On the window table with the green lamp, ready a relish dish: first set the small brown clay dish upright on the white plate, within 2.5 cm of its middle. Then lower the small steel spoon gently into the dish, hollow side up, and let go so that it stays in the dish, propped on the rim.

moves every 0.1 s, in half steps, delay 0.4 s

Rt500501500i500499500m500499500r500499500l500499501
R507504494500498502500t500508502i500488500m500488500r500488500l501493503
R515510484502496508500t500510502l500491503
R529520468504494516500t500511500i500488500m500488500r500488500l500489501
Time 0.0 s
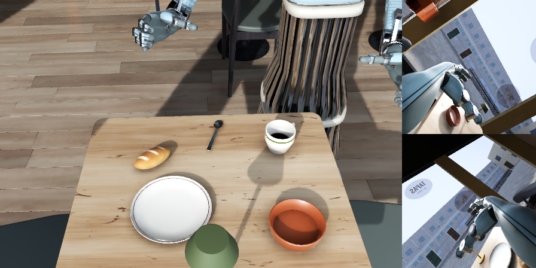C544 R480629475565487425425475439108t516523626i525655627m507655627r489656622l472656603e515617588 L603641440407485466465502594108t516477626i525345627m507345627r489344622l472344603e656639560

R548530451505490521500t500511500i500488500m500488500r500488500l500489500
R558536443507488527500t500511499i500488500m500488500r500488500l500489499
R561540438507486529500t500507500i500488500m500488500r500488500l500489500
R563542438507486531500t500505499i500489500m500489500r500489500l500490500
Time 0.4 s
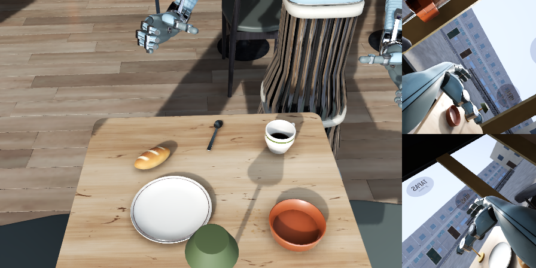C544 R482630473567491426427473437097t516530628i525644627m507644627r489645622l473647607e515618587 L603641440407485466465502594108t516477626i525345627m507345627r489344622l472344603e656639560

R565542437509486531500t500504499i500495500m500495500r500495500l500495500
R565540437509486531500t500508500i500496500m500496500r500496500l500496500
R565540437507486531500t500511500
R563540438507486529500t500501500i500498500
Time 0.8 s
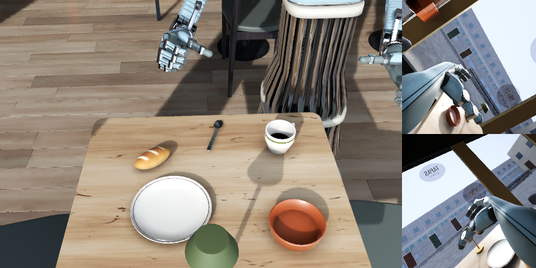C544 R496639460574508433440462430073t516541628i525630627m506630627r489631622l473633606e512624580 L603641440407485466465502594108t516477626i525345627m507345627r489344622l472344603e656639560

R565540437509486529500t500505501i500494500m500496500
R565542437509486531500t500502500i500498500m500499500e483518445
R565540437507486531500t500510500i500495500m500497500e484518440
R565540437507486531500t500502499i500503500m500502500e480512435
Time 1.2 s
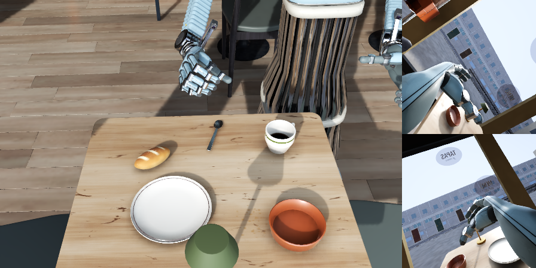C544 R510650446576529442458454422058t516550628i525625627m506625627r489625622l473628606e507629569 L603641440407485466465502594108t516477626i525345627m507345627r489344622l472344603e656639560

R565540437509486531500i500501500m500501500e479510431
R567540437509486531500t500498500i500504500m500502500e480508427
R567542435507486531500e481504420
R560546434507488529500
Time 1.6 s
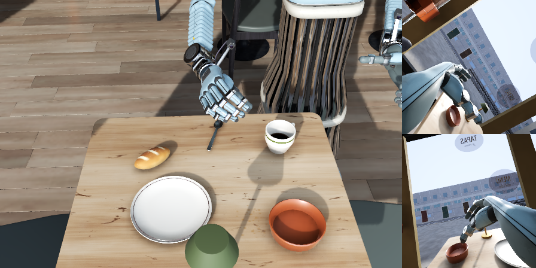C544 R525660433573549452477451416050t516555628i525620627m506622627r489625622l473628606e504633557 L603641440407485466465502594108t516477626i525345627m507345627r489344622l472344603e656639560

R554552435507488527500
R546556435506488525500
R534560436505490521500
R521554450506494515500
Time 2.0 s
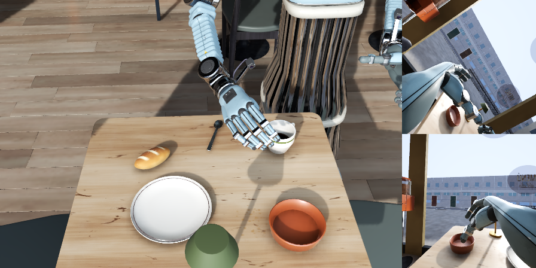C544 R539670419564567463498453412054t516554628i525624627m506624627r489625622l473628606e500635540 L603641440407485466465502594108t516477626i525345627m507345627r489344622l472344603e656639560

R510540467504498509500
R504522483
R501508494500500502500
hold
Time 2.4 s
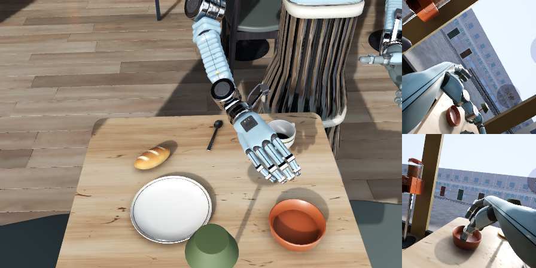C544 R548683405555579471513458410054t516553628i525624627m506624627r489625622l473628606e501636520 L603641440407485466465502594108t516477626i525345627m507345627r489344622l472344603e656639560

hold
R500500500i500499500m500499500r500499500l500499500
R503512495t500510499i500488500m500488500r500488500l500488500
R505524486
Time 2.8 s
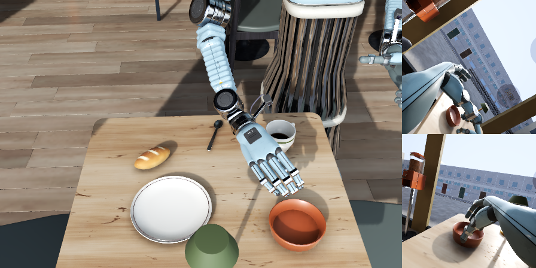C544 R548688402552581473515459410054t516553628i525624627m506624627r489625622l473628606e505637513 L603641440407485466465502594108t516477626i525345627m507345627r489344622l472344603e656639560

R505536478t500510499i500488500m500488500r500488500l500489500
R507546476t500509500i500495500m500495500r500495500
R507544480t500504500i500496500m500496500r500496500l500496500
R505534485t500504500
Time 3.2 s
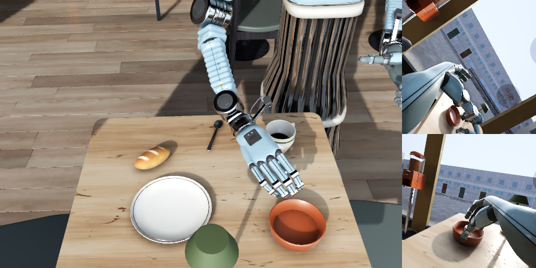C544 R548689401552581473515460410050t516555628i525621627m506622627r489622622l473625606e506637513 L603641440407485466465502594108t516477626i525345627m507345627r489344622l472344603e656639560

R502526489t500503500i500499500m500499500r500498500
R500520492t500503501i500499500m500499500
R501510496t500501501
Rt500500501
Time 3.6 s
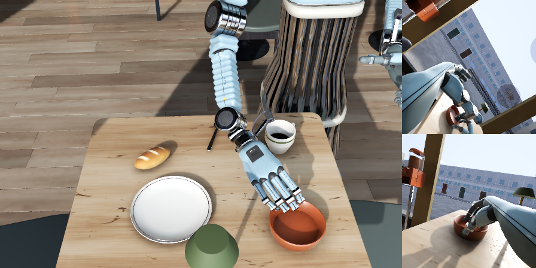C544 R550699396553580473515459410026t516567627i525609627m506610627r489610622l473613606e515639504 L603641440407485466465502594108t516477626i525345627m507345627r489344622l472344603e656639560

R500500502
hold
Rt500504499i500495500m500495500r500495500l500495500
Rt500514496
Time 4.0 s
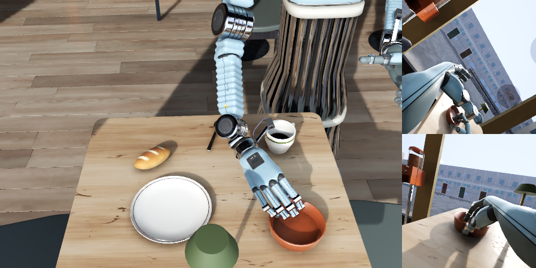C544 R550702395552581473515459410022t516570628i525608627m506609627r489609623l473612606e520638499 L603641440407485466465502594108t516477626i525345627m507345627r489344622l472344603e656639560

Ri500495500m500495500r500495500l499500500
Rt500497501i500495500m500495500r500495500l500502500
Ri500499500m500495500r500495500
Rm500495500r500495500
